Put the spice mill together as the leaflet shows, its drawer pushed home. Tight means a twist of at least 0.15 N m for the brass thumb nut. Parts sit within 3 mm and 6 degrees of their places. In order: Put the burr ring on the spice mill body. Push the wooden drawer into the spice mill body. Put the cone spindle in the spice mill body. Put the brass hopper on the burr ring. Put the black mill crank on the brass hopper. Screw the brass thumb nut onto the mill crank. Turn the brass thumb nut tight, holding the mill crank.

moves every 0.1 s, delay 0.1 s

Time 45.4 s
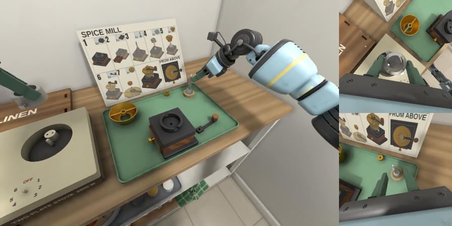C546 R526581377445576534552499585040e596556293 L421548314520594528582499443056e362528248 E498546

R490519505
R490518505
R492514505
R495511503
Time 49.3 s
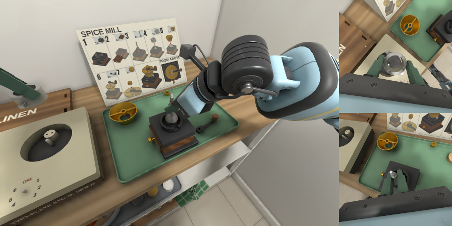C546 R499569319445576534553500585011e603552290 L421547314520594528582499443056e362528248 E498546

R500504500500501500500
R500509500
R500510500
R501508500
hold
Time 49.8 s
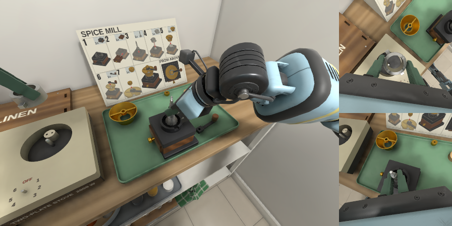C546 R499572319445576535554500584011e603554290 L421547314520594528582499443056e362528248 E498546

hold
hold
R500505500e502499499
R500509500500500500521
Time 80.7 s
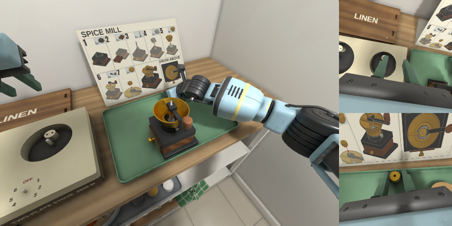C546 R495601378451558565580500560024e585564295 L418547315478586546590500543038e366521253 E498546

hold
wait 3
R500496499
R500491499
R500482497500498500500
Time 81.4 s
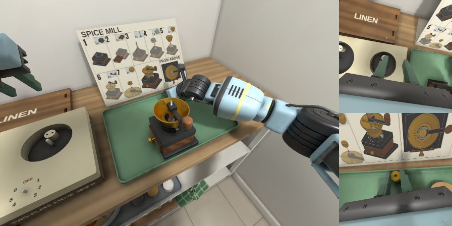C546 R495600378451558565580500560022e585564295 L418547315478586546590500543038e366521253 E498546

R500474493500497500500e508483502
R500465488500496500500e512479501
R500460483500494500500e515478499
R500458479500493500500e516478498
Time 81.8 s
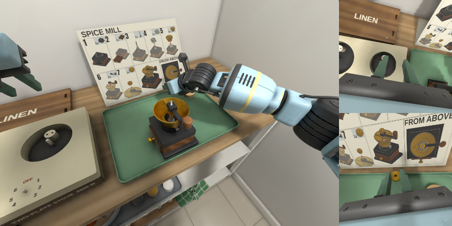C546 R495587374448558563577500564022e588558296 L418547315478586546590500543038e366521253 E498546

R501458476500493500500e516479497
R501462472500493500500e516482496
R502465470500493501500e518483494
R502469466500493500500
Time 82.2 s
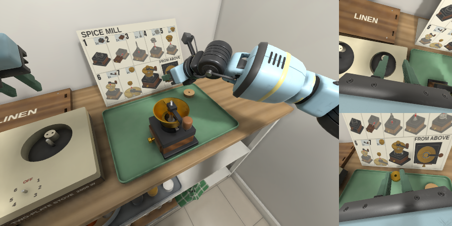C546 R496570363441557557569499572022e595549294 L418547315478586546590500543038e366521253 E498546

R502472463500492500500
R502476461499492500500
R503478460499492500500
R503480459500491500500
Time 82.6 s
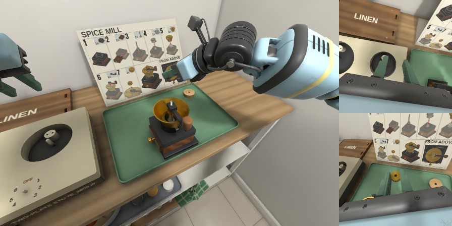C546 R497558347435558550561500579022e603543291 L418547315478586546590500543038e366521253 E498546

R503483458500491500500e516489490
R503489457500490500500
R502496459500489500500
R502504467499490500500
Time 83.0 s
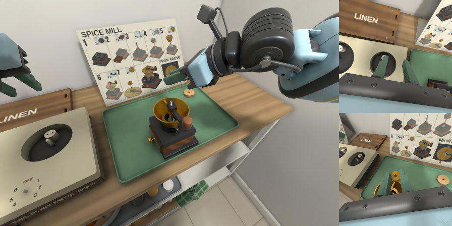C546 R499552328429558540549499587022e611540286 L418547315478586546590500543038e366521253 E498546

R501509476499492500500
R501510486500495500500
R500509494500497500500
hold
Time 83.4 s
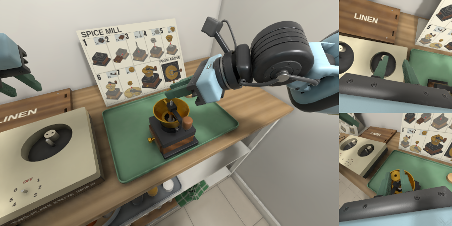C546 R499555319425558532540500592022e615542283 L418547315478586546590500543038e366521253 E498546

R500501500
hold
hold
R500505500
R500510501
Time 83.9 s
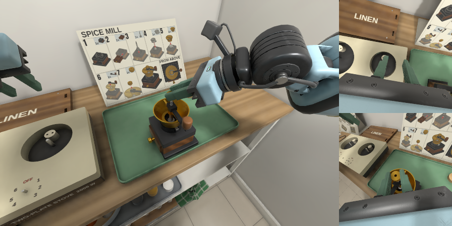C546 R499556318425558532539500592022e615543283 L418547315478586546590500543038e366521253 E498546

R500511501
R500508500
hold
R500502500
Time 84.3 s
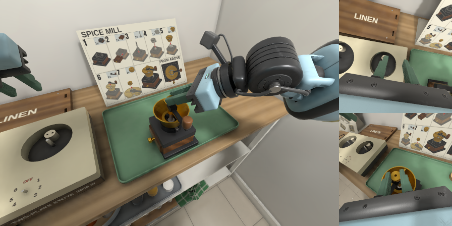C546 R499560318425558532539500592022e615545283 L418547315478586546590500543038e366521253 E498546

hold
R500500500
hold
R500502500
R500504500500500500516
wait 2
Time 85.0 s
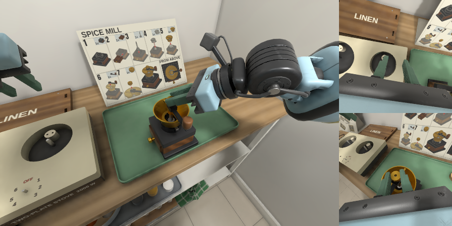C546 R500561318425558532539500592030e615546283 L418547315478586546590500543038e366521253 E498546

hold
hold
R501497499
R503494498
R507489497e507490495
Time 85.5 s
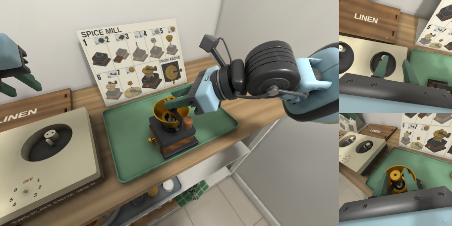C546 R500561318425558532539500592038e615546283 L418547315478586546590500543038e366521253 E498546

R510485496500500501512
R512483494501499502500
R514484491502497504500
R516487489503495507500
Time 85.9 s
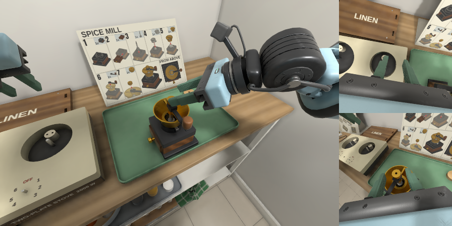C546 R504555316424557532538500592050e619542279 L418547315478586546590500543038e366521253 E498546

R518492487504493509500
R518499485504492510500
R518505484503492511500
R517510484503492511500
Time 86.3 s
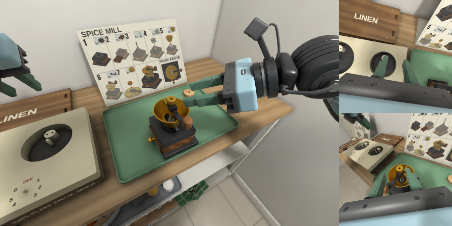C546 R511552311415545527529499596050e629546269 L418547315478586546590500543038e366521253 E498546

R516514484503492511500
R512517484503492511500
R507518486503492511500
R502516489503493510500
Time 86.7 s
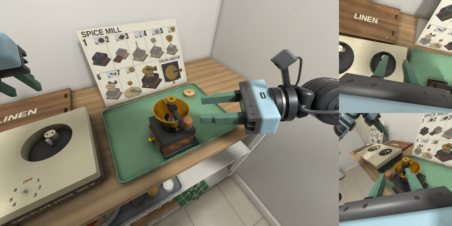C546 R518557303406528517518500598050e636555256 L418547315478586546590500543038e366521253 E498546

R499513492502494509500
R497508495501495506500
R497505498501497503500
hold
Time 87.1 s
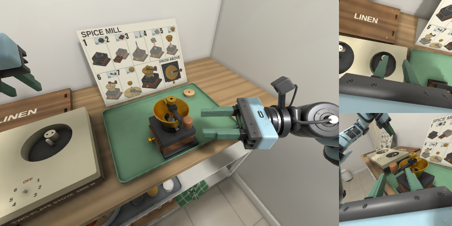C546 R518562299401514509509499600050e637564251 L418547315478586546590500543038e366521253 E498546

hold
hold
R495500499
R489501499499499501500
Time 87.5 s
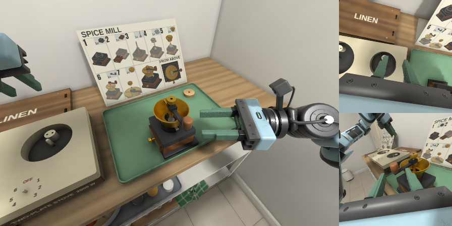C546 R517563299401513508508498600050e636565252 L418547315478586546590500543038e366521253 E498546

R483501500
R479501501
R480502500
R484502500
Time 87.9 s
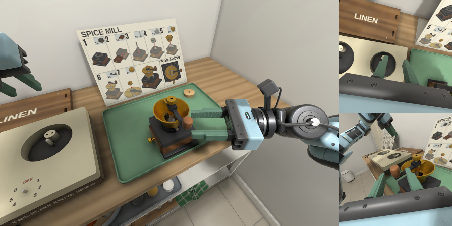C546 R511563299401513507507499600050e633566257 L418547315478586546590500543038e366521253 E498546

R489501501
R493501501
hold
hold
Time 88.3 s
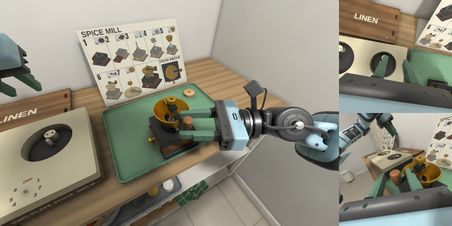C546 R505564299401513507507499600050e630567262 L418547315478586546590500543038e366521253 E498546

R500500500
R500500500500500500460
R500500500500500500460
R500500500500500500460
R500500500500500500467
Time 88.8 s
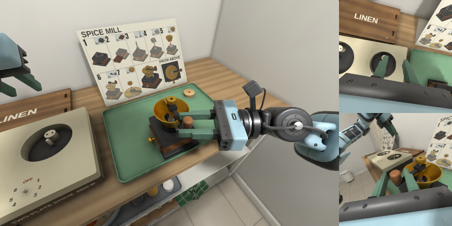C546 R505564299401513507507499600033e629567262 L418547315478586546590500543038e366521253 E498546

hold
hold
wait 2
L505500500499500499505
L513500501498499499500
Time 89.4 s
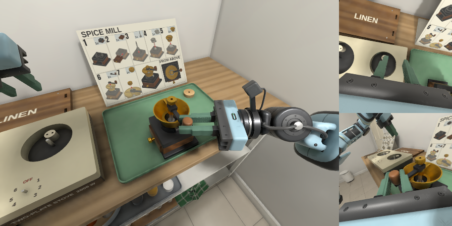C546 R505564299401513507507499600022e630567262 L418547315478586545590500543038e366521253 E498546

L524500502497497499500
L533501502495496498500
L541500503494496497500e528484530
L546499503494495496500e533483531
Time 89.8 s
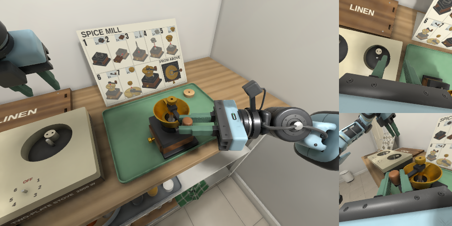C546 R505564299401513507507499600022e629567262 L430547316479590539588500547043e373517261 E498546

L548498503494495496500e537484531
L549497503493495496500e538487529
L550497503493495495500e540489527
L550498503494495495500e540491524
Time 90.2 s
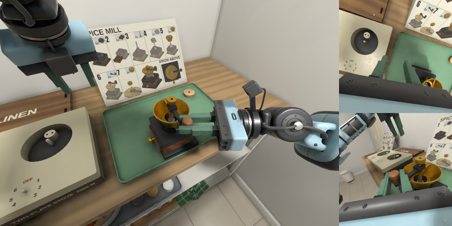C546 R505564299401513507507499600022e629566262 L452546317482594528584500554043e389510274 E498546

L549498503494495495500
L548499503494495495500
L547500503494495495500
L547502503494495495500
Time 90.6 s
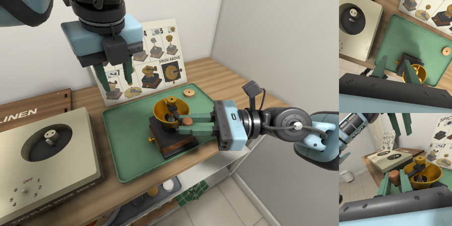C546 R505564299401513507507499600022e629567262 L473546318487598518580500560043e407508284 E498546

L547505503494494494500
L545508503493494493500
L540511502493494493500
L533513501494494494500
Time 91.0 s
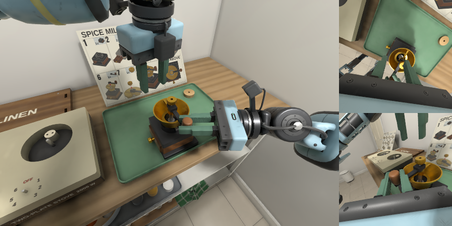C546 R505564299401513507507499600022e629567262 L493548319494600506574500567043e424509290 E498546

L522511501496496496500
L512508501498497497500
hold
L501501500
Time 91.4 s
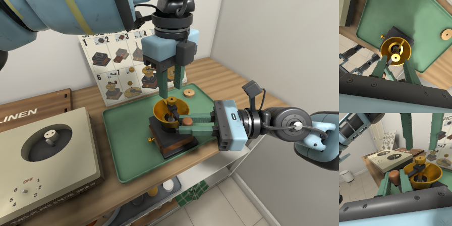C546 R505564299401513507507499600022e629567262 L502553320500600500570500572043e432513292 E498546

hold
hold
L501509500
L501516500
L500517500499500500500
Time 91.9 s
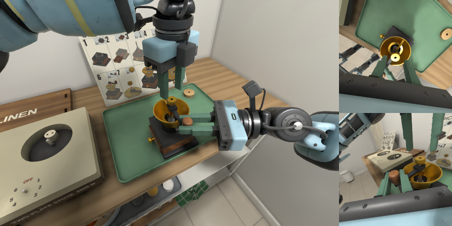C546 R505564299401513507507499600022e629567262 L502554320500600501570500572043e432514293 E498546

L500513500
L500511499
L500510499
L500506500
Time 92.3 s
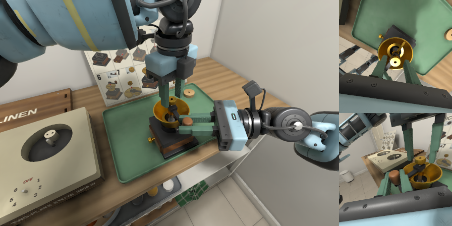C546 R505564299401513507507499600022e629567262 L503560320500600500570500572043e431517293 E498546

hold
L500500500
L500500500500500500460
L500500500500500500460
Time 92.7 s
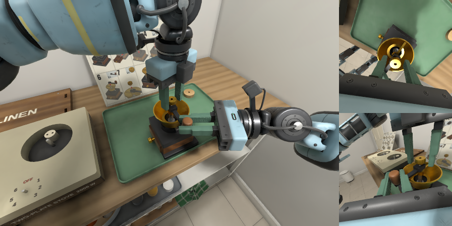C546 R505564299401513507507499600022e629567262 L503562319500600500570500572043e431518294 E498546

L500500500500500500467
hold
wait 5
L500501500
L500501500500512500500
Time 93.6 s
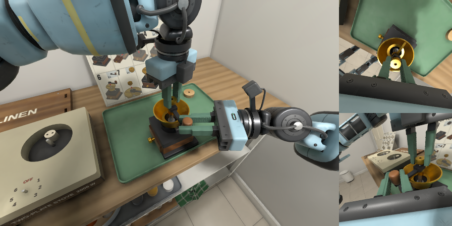C546 R505564299401513507507499600022e629567262 L503562320500600500570500572024e431518294 E498546

L500501500500533500500
L500501500500548500500
L500501500500554499500
L501501500500554499500e499505501
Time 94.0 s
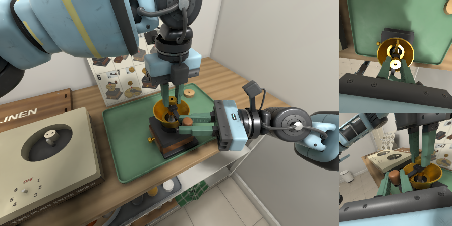C546 R505564299401513507507499600022e630567262 L502562319500600500596501527024e431520294 E498546

L501501500500554499500
L501501500500554499500
L501501500500553499500
L501501500499553499500
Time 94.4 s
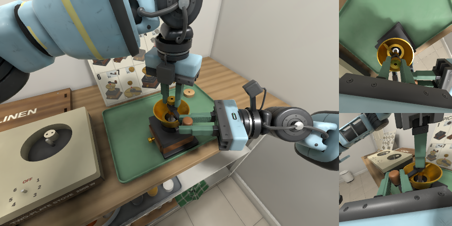C546 R505563299401513507507499600022e630566262 L502562319499600500585501448024e431522295 E498546

L501501500499554499500
L501501500499554499500e497499499
L501501500499553499500e497494498
L501501500499554499500
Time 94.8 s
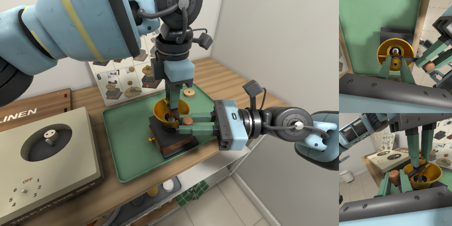C546 R505564299401513507507499600022e630566262 L502562320499600500521501402024e431523295 E498546

L501500500499554499500
L501500500499553499500
L501500499499553499500e500495499
L500500499499554499500
